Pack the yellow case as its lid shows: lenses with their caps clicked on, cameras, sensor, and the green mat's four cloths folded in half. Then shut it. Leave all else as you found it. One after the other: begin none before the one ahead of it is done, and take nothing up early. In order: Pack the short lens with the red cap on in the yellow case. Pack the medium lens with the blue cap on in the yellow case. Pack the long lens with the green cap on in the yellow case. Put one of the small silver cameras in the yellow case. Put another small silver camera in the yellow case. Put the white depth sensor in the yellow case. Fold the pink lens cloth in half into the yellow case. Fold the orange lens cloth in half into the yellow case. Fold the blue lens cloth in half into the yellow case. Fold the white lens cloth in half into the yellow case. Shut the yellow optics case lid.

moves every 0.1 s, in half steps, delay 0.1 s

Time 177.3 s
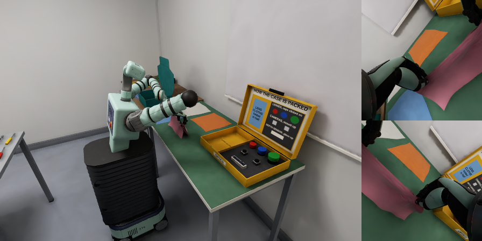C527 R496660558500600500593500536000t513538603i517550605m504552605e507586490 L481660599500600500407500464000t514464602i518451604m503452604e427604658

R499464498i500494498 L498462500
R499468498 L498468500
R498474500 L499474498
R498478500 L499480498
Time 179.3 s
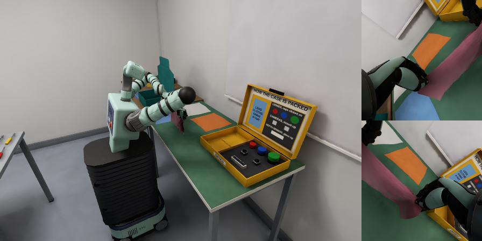C527 R496651558500600500593500536000t513538603i518550605m504552605e505581487 L481651599500600500407500465000t514464602i518451604m503452604e425599657

hold
hold
hold
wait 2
Re506512499
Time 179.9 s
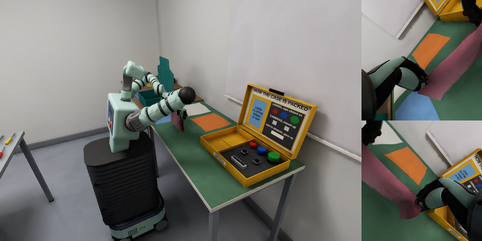C527 R496651558500600500593500536000t513538603i518550605m504552605e505581487 L481651599500600500407500465000t514464602i518451604m503452604e425599657

Re513526497
Re515530497
R498498501500502500500 L501498502
R497498505500504500500 L504498507500502500500
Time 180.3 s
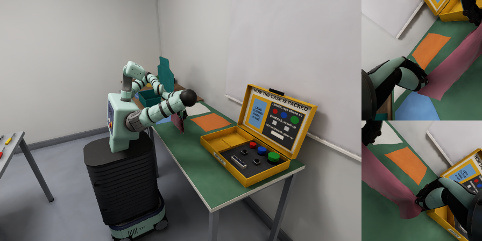C527 R496651558500600500593500536000t513538603i518550605m504552605e507585487 L481651599500600500406500465000t514464602i518451604m503452604e424599657

R497498512500506500500 L509498514500506500500
R498498518500508500500 L515498522500508500500
R499500522500510500500 L519500531500510498500
R500500527500512498500 L524500537500512498500
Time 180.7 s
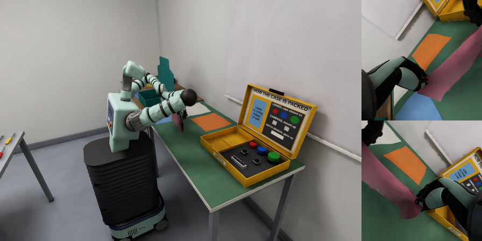C527 R496651561500600499595500532000t513538603i518550605m504552605e507585490 L483651602500600500405500468000t514464602i518451604m503452604e423601659

R498500533502514499500 L529500540500514500500
R497500538502516500500 L533500543500516500500
R498502543500516500500 L536500546500518498500
R497502545500518500500 L540502549500518498500
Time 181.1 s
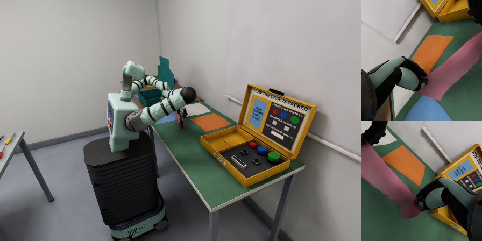C527 R496652568500600500598500521000t513538603i518550605m504552605e506585500 L490652611499600500402499478000t514464602i518451604m503452604e418606663

R496502549500518498500 L541502551500518498500
R498500551500520498500 L543500552500520498500
R497500553502520500500 L543500550500520498500
R499502555502520500500 L544502548500520498500
